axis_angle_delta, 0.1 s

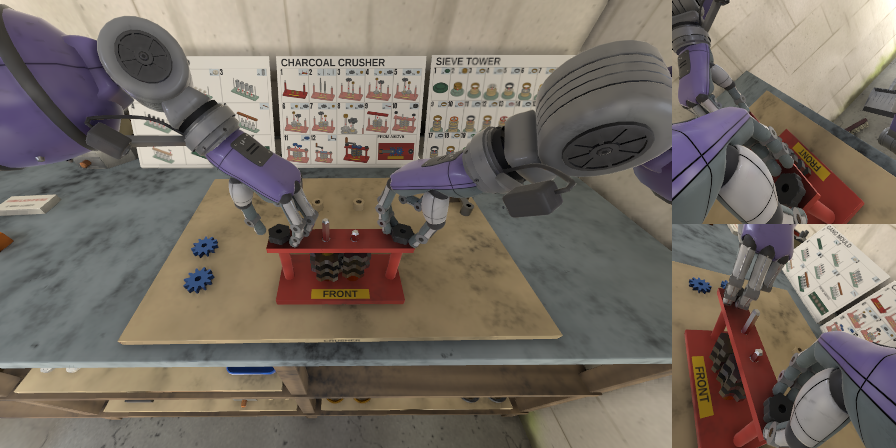R 430 -101 147, 1 2 -100, 70 71 2, 27, tips 16 27 124, 24 69 126, 6 68 126, -10 40 66. L 427 85 151, 0 -2 -100, 25 97 -2, 42, tips 15 -18 124, 24 -75 126, 6 -75 125, -10 -40 66. Base. Head 0 45. Camera 187 0 406, 71 0 -71, 0 -100 0

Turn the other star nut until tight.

right position: 0.0 0.0 0.0; rotation: -0.10 0.54 0.83 0.1; gripper: 0.9; thumb: 0.1 2.8 -1.0; index: -0.2 -1.4 -0.4; middle: -0.1 -1.4 -0.5; ring: 0.0 0.0 -0.3
left position: 0.0 0.0 0.0; gripper: 4.2; thumb: 0.0 0.0 0.0; index: 0.0 0.0 0.0; middle: 0.0 0.0 0.0; ring: -0.1 0.0 0.0
base: 0.0 0.0 0.0
